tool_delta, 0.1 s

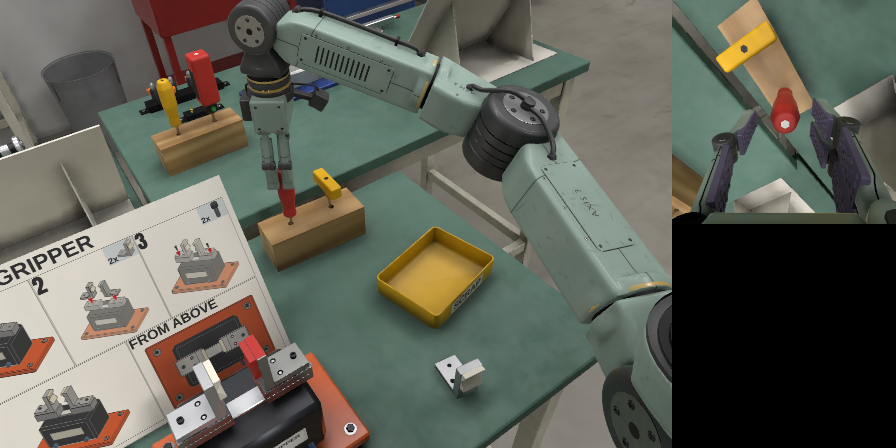R -129 499 700, -3 100 2, -5 2 -100, 56. Base. Camera 697, -5 67 74, 100 8 0

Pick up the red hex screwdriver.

R500500536500500500492 B500500500
